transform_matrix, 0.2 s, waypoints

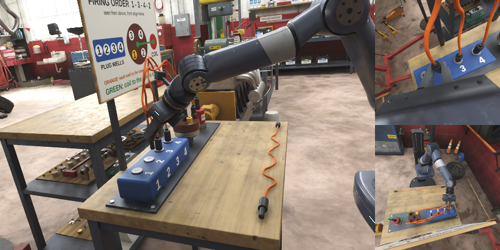R 740 42 963, 65 -24 -72, -35 -94 0, 20. Camera 488 740 1221, 20 -93 -32, -98 -17 -10
matrix: 0.671 -0.349 0.654 0.740 -0.253 -0.937 -0.241 0.042 0.697 -0.004 -0.717 0.963; gripper: 0.020

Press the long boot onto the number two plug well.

matrix: 0.663 -0.349 0.662 0.756 -0.251 -0.937 -0.243 0.037 0.705 -0.005 -0.709 0.946; gripper: 0.000
